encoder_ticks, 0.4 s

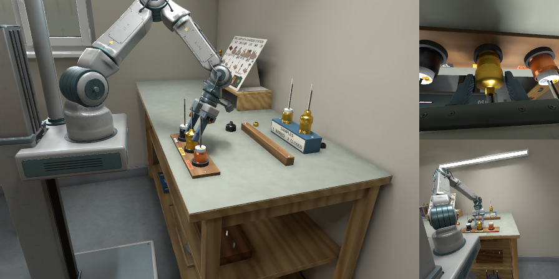R joints -38 45 -54 118 23 64 -45, 393 -54 72, -48 -12 -87, 24 -97 0, 53. Torso joints 551. Base. Camera 215 -931 432, 25 89 -39, 97 -26 2
1615,2559,1438,3389,2314,2773,1538,53,551,0,0,2048

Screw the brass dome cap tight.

1569,2537,1454,3421,2237,2686,1439,32,550,0,0,2048
